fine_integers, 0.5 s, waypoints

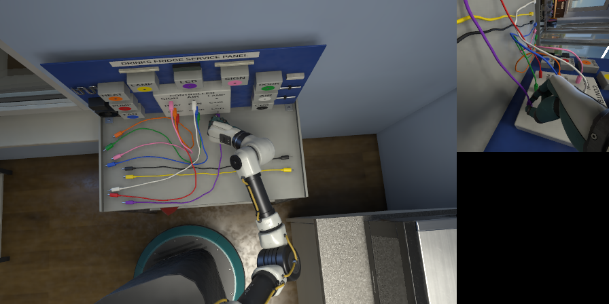R 547 -358 91, 76 -15 -64, 22 98 3, 0, tips 17 36 124, 16 58 125, 6 45 63, -10 43 56, -22 42 51. Base. Camera 236 -290 1270, 17 -6 -98, -32 -95 0
54656,-35803,9061,2617,22491,-826,18,1657,3633,12381,1580,5779,12548,648,4522,6276,-995,4266,5555,-2192,4177,5072,0,0,0

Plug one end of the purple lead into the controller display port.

55372,-36301,9168,2603,22417,-812,0,1958,7042,10627,2280,2331,10597,644,4524,6266,-1005,4286,5520,-2156,4178,5077,16,-4,0
